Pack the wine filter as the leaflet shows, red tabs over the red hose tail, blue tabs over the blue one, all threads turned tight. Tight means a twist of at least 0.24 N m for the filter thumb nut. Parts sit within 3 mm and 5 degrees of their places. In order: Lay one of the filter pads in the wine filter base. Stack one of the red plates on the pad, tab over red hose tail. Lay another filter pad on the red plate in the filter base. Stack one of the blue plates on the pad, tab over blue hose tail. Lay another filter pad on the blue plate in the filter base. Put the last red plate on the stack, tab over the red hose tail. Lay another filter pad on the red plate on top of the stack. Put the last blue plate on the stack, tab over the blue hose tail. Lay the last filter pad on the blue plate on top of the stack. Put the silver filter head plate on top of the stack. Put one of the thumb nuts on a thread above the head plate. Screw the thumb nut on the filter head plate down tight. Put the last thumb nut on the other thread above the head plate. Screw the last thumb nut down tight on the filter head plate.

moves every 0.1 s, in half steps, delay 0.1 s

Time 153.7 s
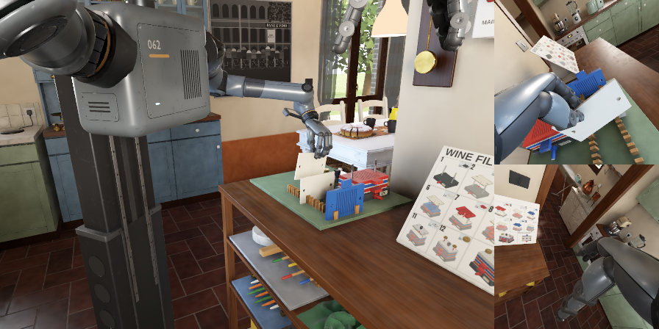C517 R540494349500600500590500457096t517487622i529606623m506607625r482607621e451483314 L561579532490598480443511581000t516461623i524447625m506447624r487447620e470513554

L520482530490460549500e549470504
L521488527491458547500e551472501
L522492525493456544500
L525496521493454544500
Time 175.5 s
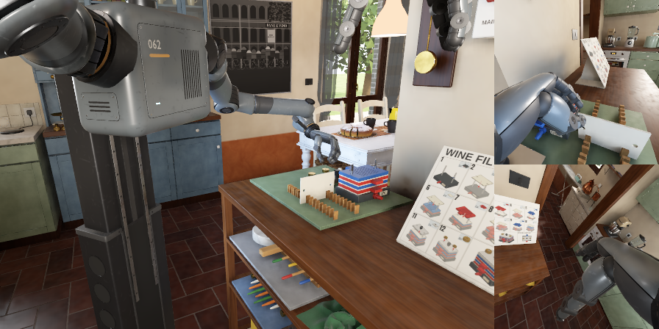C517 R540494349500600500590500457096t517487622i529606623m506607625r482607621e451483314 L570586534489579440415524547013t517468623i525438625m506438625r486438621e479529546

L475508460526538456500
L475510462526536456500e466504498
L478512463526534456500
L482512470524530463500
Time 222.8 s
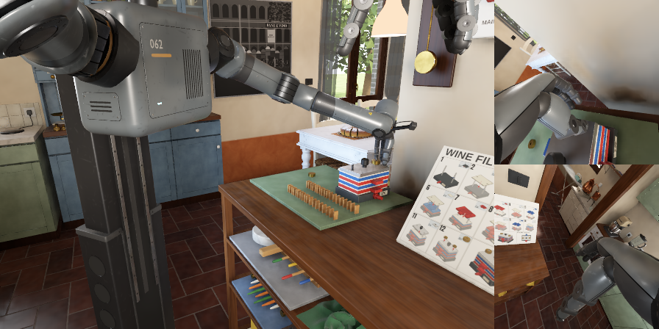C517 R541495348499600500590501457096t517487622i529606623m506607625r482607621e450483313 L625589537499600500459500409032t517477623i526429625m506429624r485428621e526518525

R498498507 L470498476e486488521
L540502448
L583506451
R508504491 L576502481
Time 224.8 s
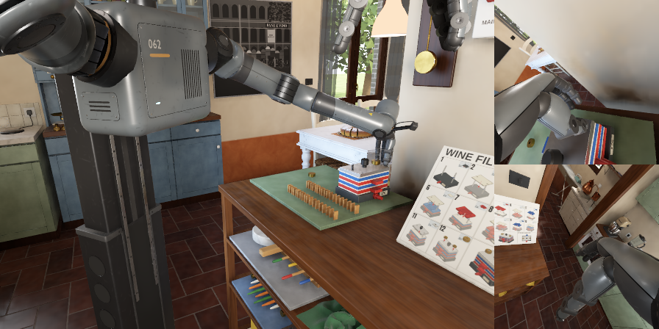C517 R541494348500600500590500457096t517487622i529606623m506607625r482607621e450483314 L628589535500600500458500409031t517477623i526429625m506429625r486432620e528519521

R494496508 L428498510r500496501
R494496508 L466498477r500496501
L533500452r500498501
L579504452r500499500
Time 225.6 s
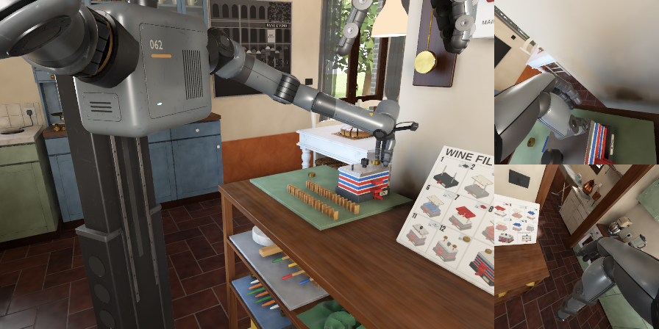C517 R542495348499600500590501457096t517487622i529606623m506607625r482607621e451483314 L628590534499600500459500409032t517477624i526429625m506429625r485428621e528519521

R491492511 L424496513e448474569
L469498474
L540502448
R510508491 L585506449
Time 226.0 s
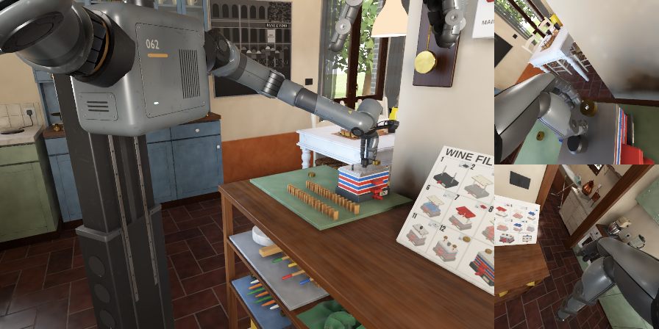C517 R539493350500600500590500457096t517487622i529606623m506607625r482607621e451483314 L615588538501600500459500409032t517477624i526429625m506429625r485429621e519515533

L576500481
R500502494 L530498522
L462496552
R490494507 L412496554
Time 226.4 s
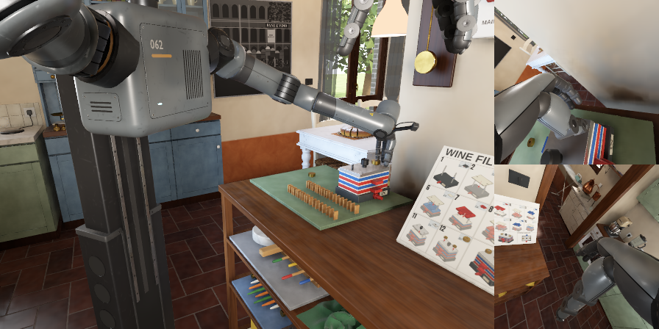C517 R542495348499600500590501457096t517487622i529606623m506607625r482607621e451483313 L628590534499600500459500409032t517477623i526429625m506429625r485428621e528519521

L426496512e448476569
R500498506 L471498473
L540502448
R508506491 L583506449
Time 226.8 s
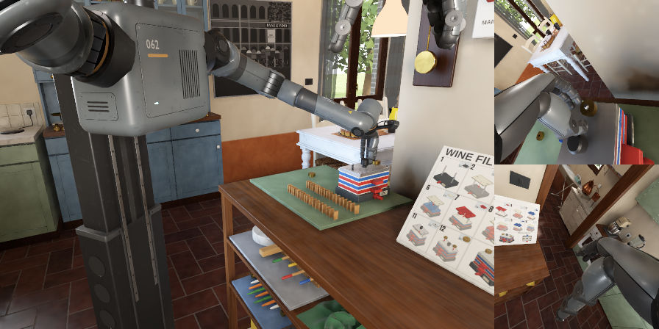C517 R539493350500600500590500457096t517487622i529606623m506607625r482607621e451483314 L615588538501600500459500409032t517478624i526429625m506429625r485429621e519515533

L576500481
L530498522
R494496500 L464496551
R492494507 L414496554e432472592
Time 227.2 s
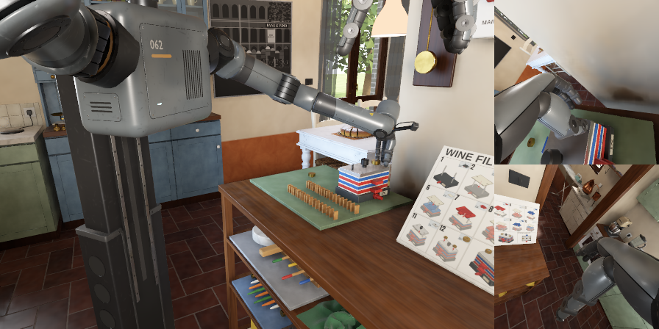C517 R541495348499600500590501457096t517487622i529606623m506607625r482607621e451483314 L628589534499600500459500409032t517477624i526429625m506429625r485428621e528519521

L426496512
L469498474
L538502448
L583504449
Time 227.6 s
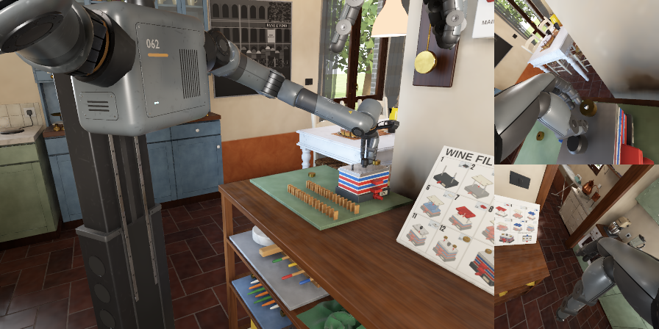C517 R539493350500600500590500457096t517487622i529606623m506607625r482607621e451483314 L615588538500600500459500409032t517477624i526429625m506429625r485429621e519515533

L576502481
R502502493 L535500518
L479498527
R490494507 L441496518499498498500
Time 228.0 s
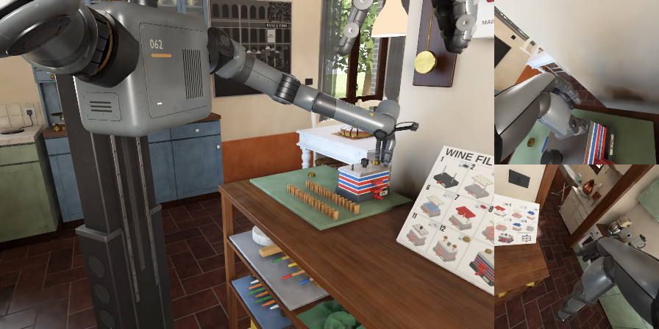C517 R542495348499600500590501457096t517487622i529606623m506607625r482607621e451483314 L628590534499600500459500409032t517477623i526429625m506429625r485428621e529519520

L449498510499486498500
L482498502500472500500e506498494
L503502495501466502500
L509502495501468502500
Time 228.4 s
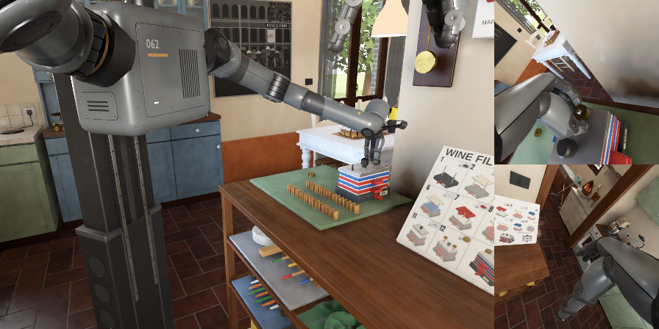C517 R539493350500600500590500457096t517487622i529606623m506607625r482607621e451483314 L619589537500600500468500405032t517477624i526429625m506429625r485429621e524518527

L503502497500480500500
hold
L495496504
L497498503500500500500
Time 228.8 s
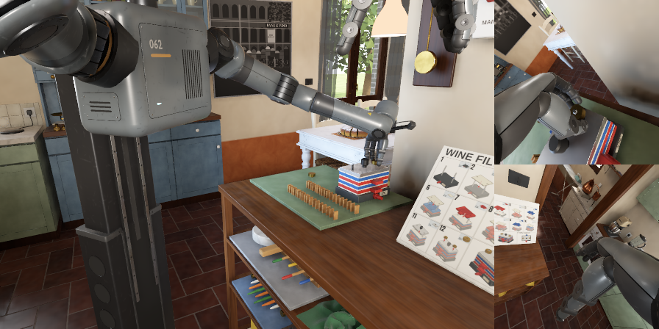C517 R541494348500600500590500457096t517487622i529606623m506607625r482607621e451483313 L620589536500600500484500401032t517477623i526429625m506429625r485429621e527519522

hold
hold
R503502497
hold
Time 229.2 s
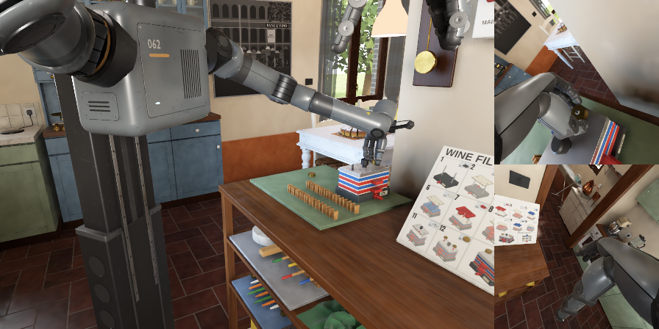C517 R540494349500600500590500457096t517487622i529606623m506607625r482607621e451483314 L620589537500600500484500401032t517477623i526429625m506429625r485429621e527519522

L498498501t500495500i500505500m500505500r500505500
hold
Li500505500m500505500r500505500
Lt500499500i500501500m500501500r501506500
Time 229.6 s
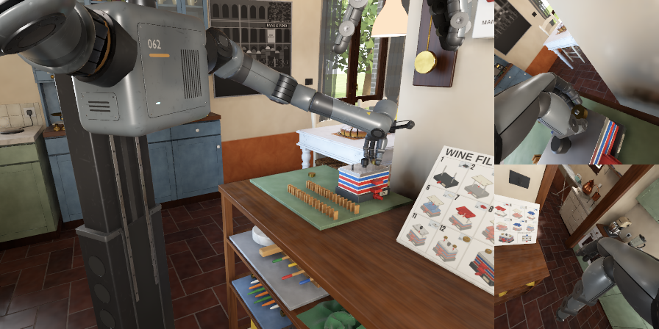C517 R540494349500600500590500457096t517487622i529606623m506607625r482607621e451483314 L620589537500600500484500401026t517475624i525432625m506432625r486432621e527519522

Lt501486496i499507498m500504498
Lt503473490i499515495m500508496r500503500
Lt504464485i498520493m500511495
L500498500t504467486m500512496
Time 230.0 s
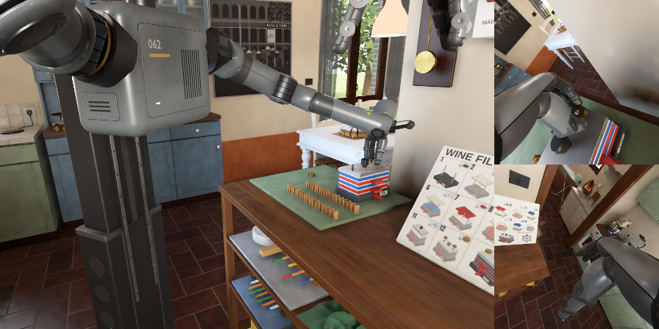C517 R540494349500600500590500457096t517487622i529606623m506607625r482607621e451483314 L620589537500600500484500401023t517472623i525433624m506432625r486438621e527519522

Lt504467486i498520493m500513496r500501500
hold
Lm500514495
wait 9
L498498501500516500500
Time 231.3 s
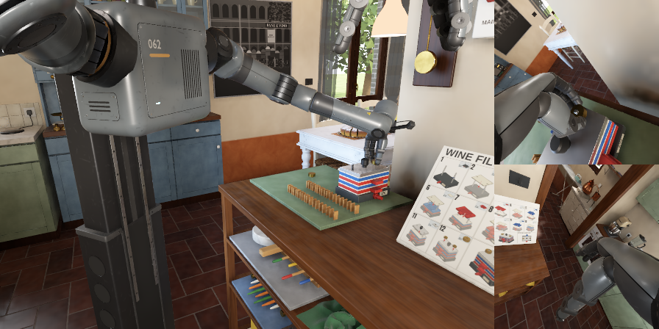C517 R540494349500600500590500457096t517487622i529606623m506607625r482607621e451483314 L620589536500600500484500401021t516471623i525434624m506432625r486439621e527519522

L498498501500532500500
L498498501500538500500
L496498501498540501500
L498498501498540501500
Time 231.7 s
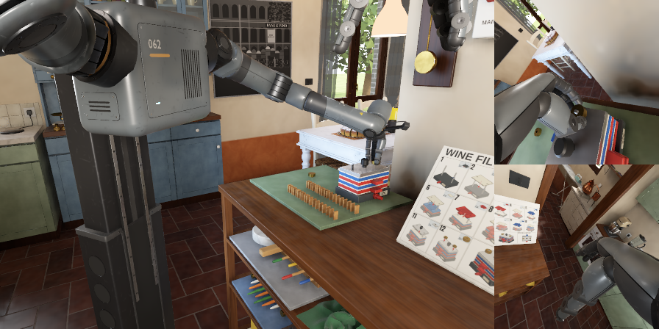C517 R540494349500600500590500457096t517487622i529606623m506607625r482607621e451483314 L620589536500600501463500407021t517471623i525434624m506432625r486439621e524518527

L498498501500540500500
L498498501500540500500
L498498501498538501500
L498498501498538501500
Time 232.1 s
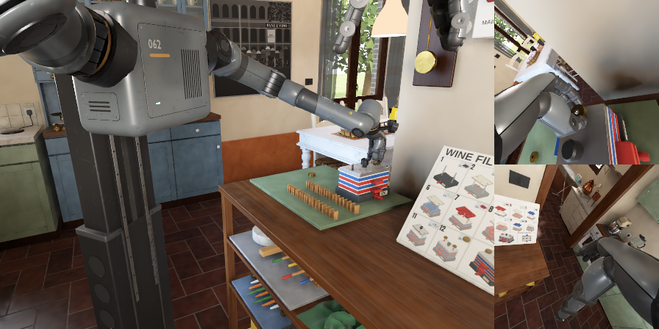C517 R540494349500600500590500457096t517487622i529606623m506607625r482607621e451483314 L620589536499600501437500422021t518471623i525434624m506433625r486439621e519515534

L498498501500540500500e482472524
L498498501499540498500
L498498501498540501500
L498498501498540501500
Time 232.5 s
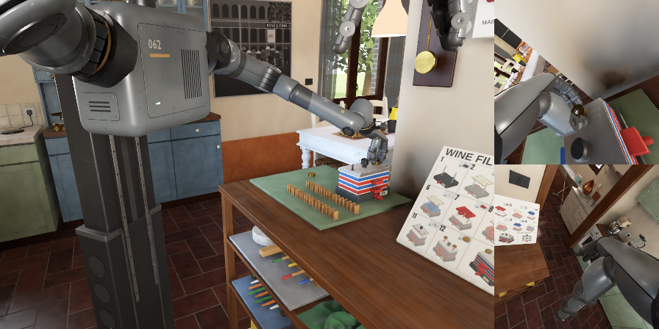C517 R540494349500600500590500457096t517487622i529606623m506607625r482607621e451483314 L619589536500600501418500443021t519471623i525434624m506433625r486439621e515510539

L498498501500538500500
L498498501500538500500
L498498501500538500500
L498498501500530500500
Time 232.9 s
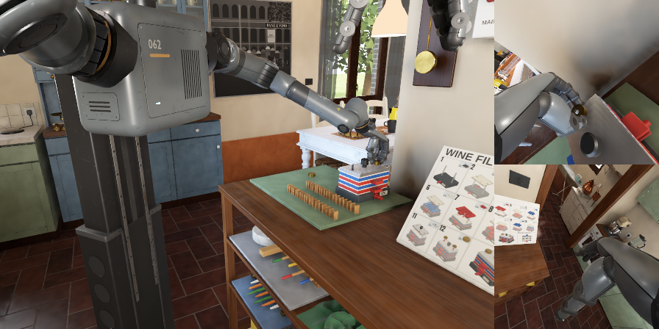C517 R541494349500600500590500457096t517487622i529606623m506607625r482607621e451483314 L619589536500600501405500469020t520471623i525434624m506433625r486439621e513506542

L498496501498520501500t500468487
L498496501498514501500
L498496501500512500500
L498496501500514500500t499468486
